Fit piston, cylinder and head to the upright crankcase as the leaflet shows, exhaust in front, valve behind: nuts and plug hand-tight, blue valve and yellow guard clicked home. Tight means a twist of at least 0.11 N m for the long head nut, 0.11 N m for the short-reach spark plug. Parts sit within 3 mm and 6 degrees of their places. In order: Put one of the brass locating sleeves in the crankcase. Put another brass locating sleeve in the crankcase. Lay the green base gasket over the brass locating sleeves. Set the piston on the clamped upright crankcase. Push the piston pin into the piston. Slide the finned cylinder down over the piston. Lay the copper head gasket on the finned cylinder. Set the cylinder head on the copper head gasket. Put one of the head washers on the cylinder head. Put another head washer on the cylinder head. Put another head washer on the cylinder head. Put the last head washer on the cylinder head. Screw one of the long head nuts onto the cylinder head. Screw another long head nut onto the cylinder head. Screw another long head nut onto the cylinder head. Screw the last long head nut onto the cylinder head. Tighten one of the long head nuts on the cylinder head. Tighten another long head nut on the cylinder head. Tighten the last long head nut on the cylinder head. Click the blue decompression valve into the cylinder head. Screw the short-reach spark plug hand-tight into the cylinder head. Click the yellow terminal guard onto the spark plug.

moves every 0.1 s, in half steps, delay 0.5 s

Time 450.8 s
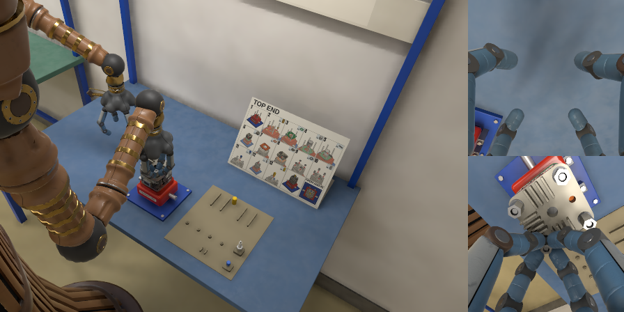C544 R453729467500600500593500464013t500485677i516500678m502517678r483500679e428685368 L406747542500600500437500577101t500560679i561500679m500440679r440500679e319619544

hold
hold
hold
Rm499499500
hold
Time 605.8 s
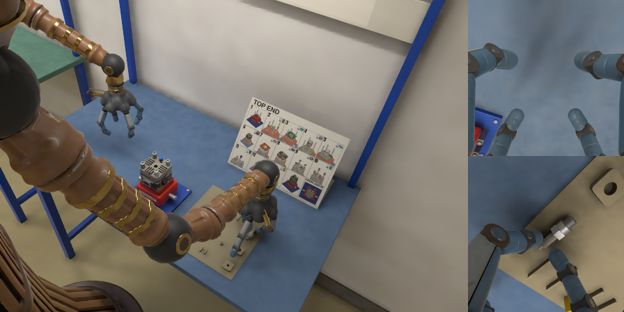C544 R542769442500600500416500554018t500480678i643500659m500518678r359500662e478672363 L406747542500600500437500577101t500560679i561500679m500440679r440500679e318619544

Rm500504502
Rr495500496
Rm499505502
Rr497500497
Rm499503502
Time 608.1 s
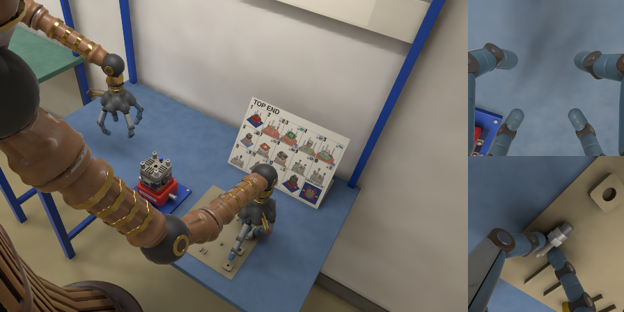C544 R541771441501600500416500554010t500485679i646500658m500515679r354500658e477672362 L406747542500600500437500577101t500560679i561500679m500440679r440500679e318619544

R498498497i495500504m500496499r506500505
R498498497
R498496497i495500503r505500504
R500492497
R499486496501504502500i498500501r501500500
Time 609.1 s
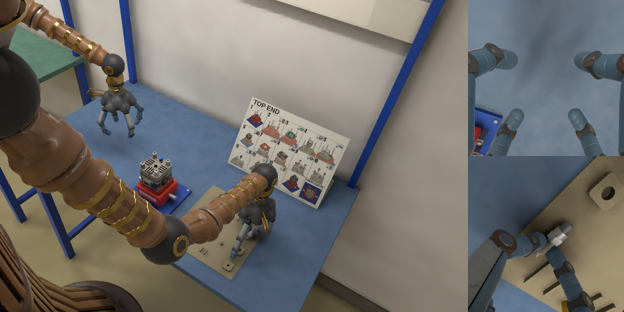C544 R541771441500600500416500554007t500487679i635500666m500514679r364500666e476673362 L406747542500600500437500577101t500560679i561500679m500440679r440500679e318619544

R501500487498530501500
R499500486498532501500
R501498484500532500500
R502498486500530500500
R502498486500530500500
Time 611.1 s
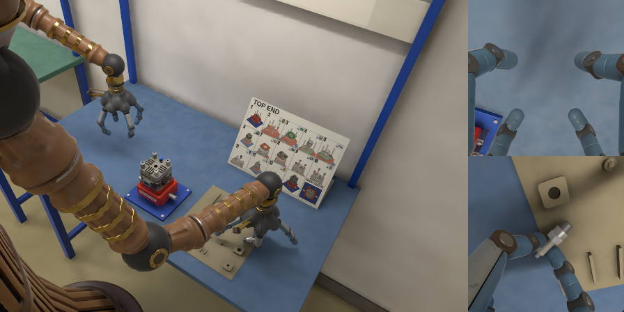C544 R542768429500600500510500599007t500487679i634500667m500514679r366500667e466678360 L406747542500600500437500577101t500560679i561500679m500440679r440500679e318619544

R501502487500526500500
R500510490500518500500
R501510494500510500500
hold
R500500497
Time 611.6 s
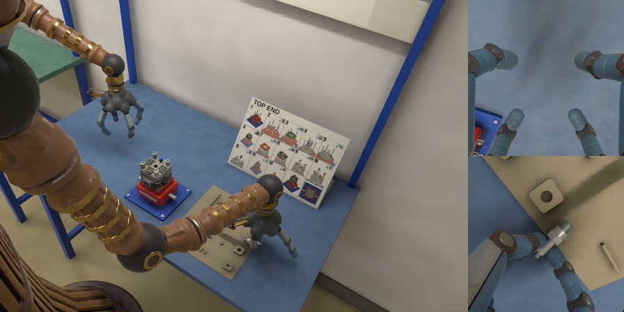C544 R543768426500600500539500592007t500487679i634500667m500514679r366500667e464679360 L406747542500600500437500577101t500560679i561500679m500440679r440500679e318619544

hold
hold
hold
R499502496
R499504496
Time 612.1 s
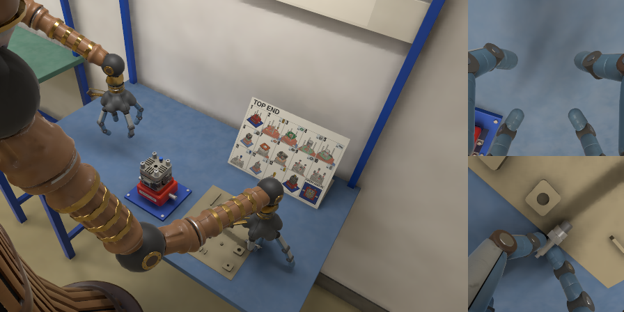C544 R543769425500600500553501585007t500487679i634500667m500514679r366500667e463679361 L406747542500600500437500577101t500560679i561500679m500440679r440500679e318619544

R500504497
R502504496
hold
Rt500502499m500497498
R499500498t500501500m500499500
Rt500499500m500501500
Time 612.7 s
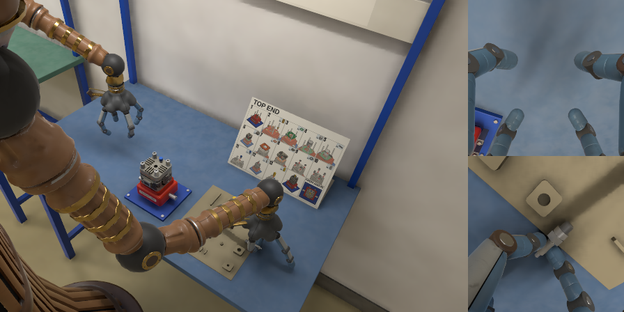C544 R543770424500600500553501585007t500487679i634500667m500514679r366500667e463679361 L406747542500600500437500577101t500560679i561500679m500440679r440500679e318619544

Rt500499500
Rt500498500m500502500
Rt500497500m500503500
Rt500494500i502500499m500506500r498500499
Ri507500495r493500495
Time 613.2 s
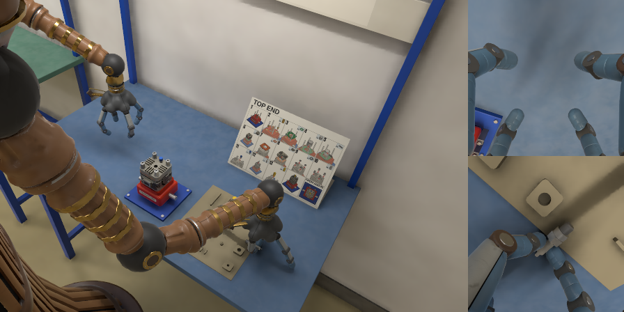C544 R543771424500600500553501585008t500486679i634500667m500514679r366500667e463679361 L406747542500600500437500577101t500560679i561500679m500440679r440500679e318619544

Ri509500493r491500494
Ri508500493r492500494
Ri506500495r495500496
R502500496r497500497
R505502494
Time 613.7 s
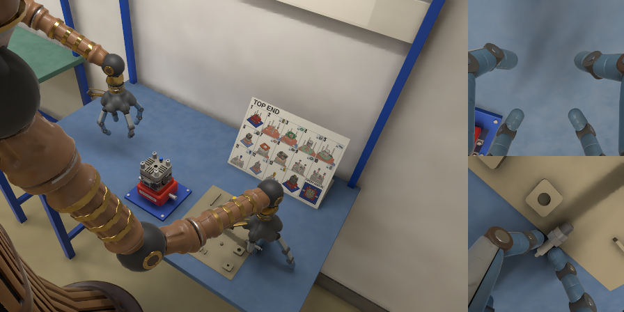C544 R543771424500600500553501585017t500481679i635500666m500518679r365500666e464679361 L406747542500600500437500577101t500560679i561500679m500440679r440500679e318619544

R505502494
R505502494
hold
R499500496502500499500
hold
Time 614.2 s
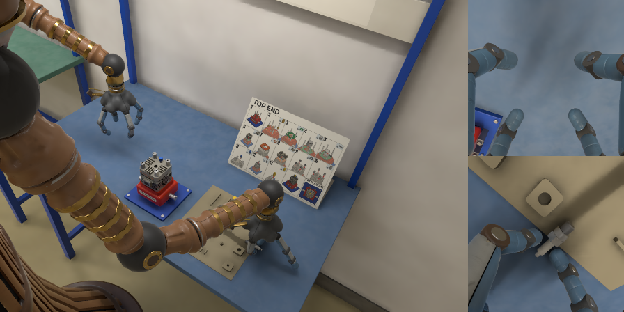C544 R544771424500600500553501585022t500479679i645500658m500521679r355500659e464678361 L406747542500600500437500577101t500560679i561500679m500440679r440500679e318619544

hold
hold
Rt500501499m500499499
R502498499t500504498i498500502m500495498r503500503
Rt500503500i501500500m500497500r499500500
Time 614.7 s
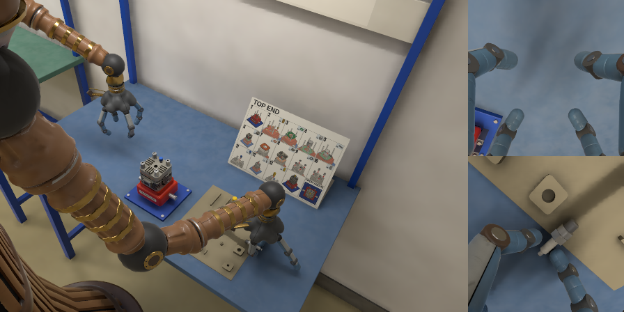C544 R545772423500600500553500585022t500479679i645500658m500521679r354500657e464678361 L406747542500600500437500577101t500560679i561500679m500440679r440500679e318619544

Rt500504500m500496500
Rt500503501m500497501r499500499
Rt500505500m500495500
Rt500505500m500495500
Rt500505500m500495500
Rt500502499m500497498
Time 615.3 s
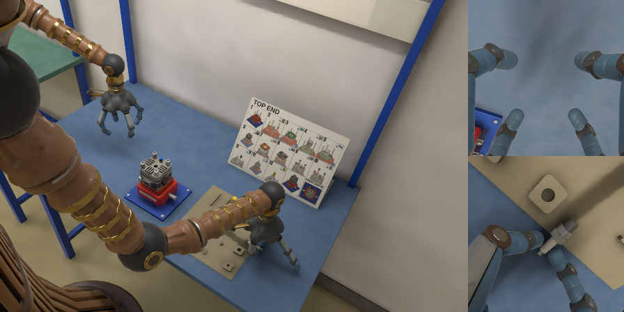C544 R545772424500600500553500585016t500482678i645500658m500518678r355500658e464678361 L406747542500600500437500577101t500560679i561500679m500440679r440500679e318619544

Rt500502498i498500502m500495497r501500500
Ri496500503r502500502
Ri496500503m500496497r502500502
Ri497500502
Ri495500504m500497498r501500500
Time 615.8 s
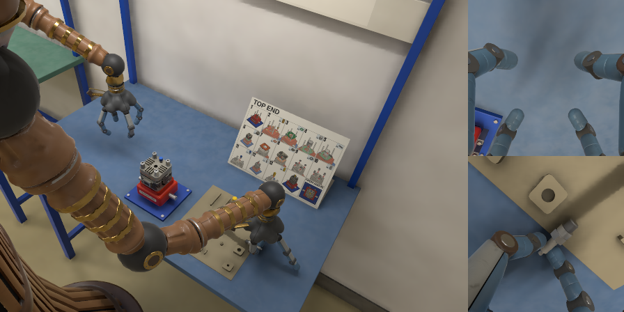C544 R545772424500600500553500585008t500487680i645500658m500514680r356500660e464678361 L406747542500600500437500577101t500560679i561500679m500440679r440500679e318619544

Ri494500504
hold
Ri497500502r504500503
hold
R499496498
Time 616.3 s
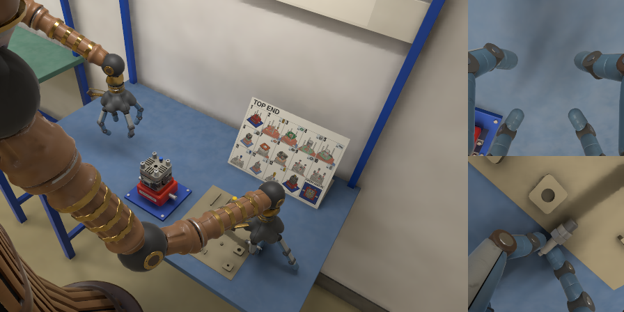C544 R545772424500600500553500585008t500486679i640500662m500514679r360500663e464678361 L406747542500600500437500577101t500560679i561500679m500440679r440500679e318619544

R499494498
R499492496
R501490494
R508488487e515494494
R514488478e516494491
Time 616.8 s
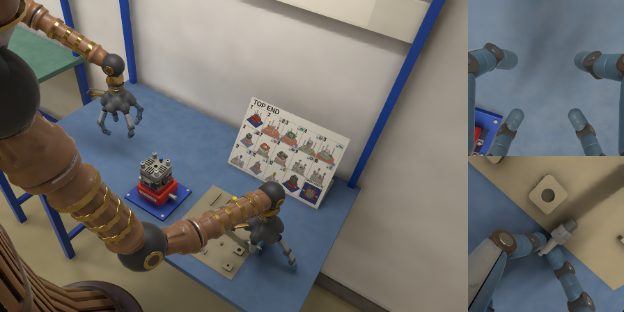C544 R545772424500600500553500585008t500487679i635500666m500514679r364500665e464678361 L406747542500600500437500577101t500560679i561500679m500440679r440500679e318619544

R514492468e506498491
R505498462
R492498461
R480498465
R478504469
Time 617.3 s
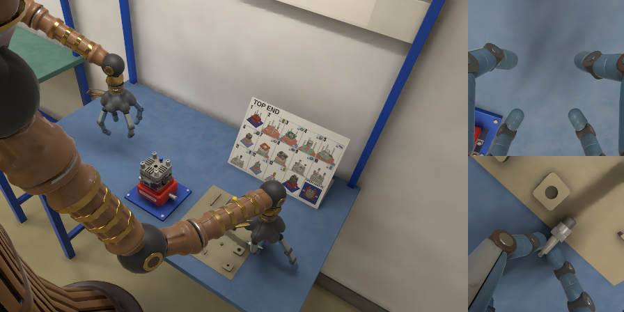C544 R546769422500600500553500585008t500487679i634500667m500514679r365500667e464678360 L406747542500600500437500577101t500560679i561500679m500440679r440500679e318619544

R484508477
R491506487
hold
hold
hold
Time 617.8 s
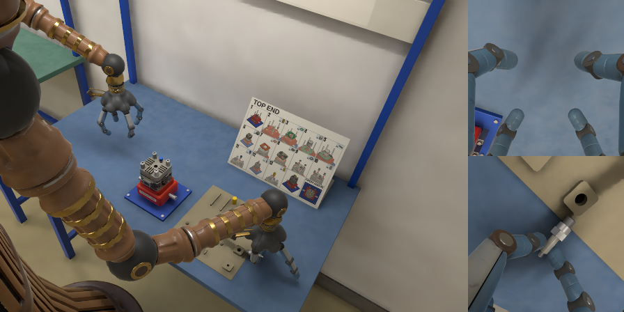C544 R545769413500600501553499585008t500487679i634500667m500514679r365500667e459680356 L406747542500600500437500577101t500560679i561500679m500440679r440500679e318619544

hold
R496496498
R494496499
hold
R496500501
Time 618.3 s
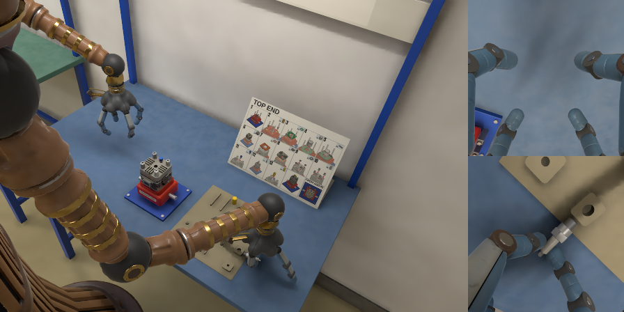C544 R543770411500600500553500585008t500487679i634500667m500514679r365500667e456681356 L406747542500600500437500577101t500560679i561500679m500440679r440500679e318619544

R496500501
hold
R494500499
hold
R497496500
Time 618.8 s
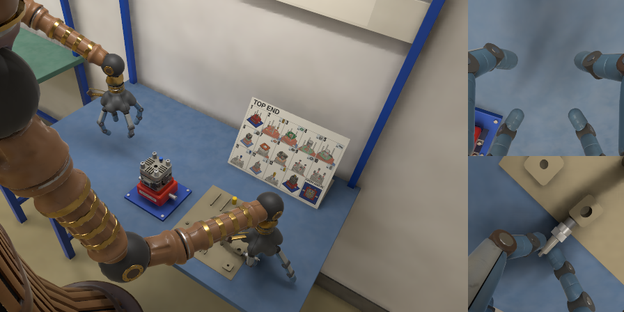C544 R542769411500600500553500585008t500487679i634500667m500514679r365500667e455682356 L406747542500600500437500577101t500560679i561500679m500440679r440500679e318619544

R497494500t500503498m503497499
R497492500
R496492501
R496490501
R496488501
R494488499
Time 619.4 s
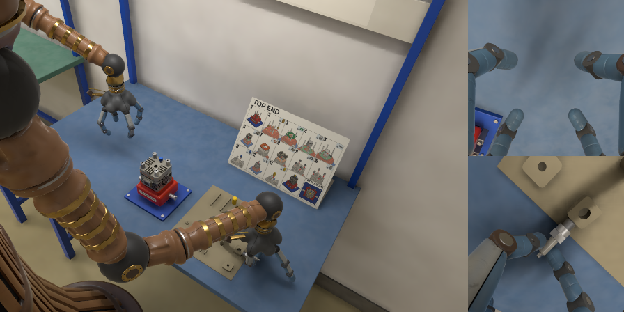C544 R542769412500600500553500585008t500487679i634500667m498514679r365500667e455682356 L406747542500600500437500577101t500560679i561500679m500440679r440500679e318619544

R493488500
R494488502
R492488503
R491490501
R493492500
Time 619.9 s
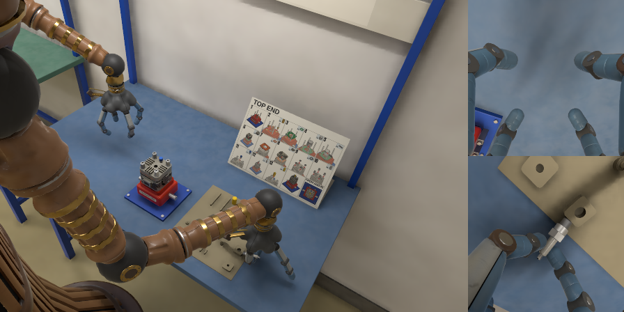C544 R541767412500600500553500585008t500487678i634500667m500514679r365500667e454682356 L406747542500600500437500577101t500560679i561500679m500440679r440500679e318619544

R493494500
R494494502
R496496501
R497496500
Rt500501500m500496498
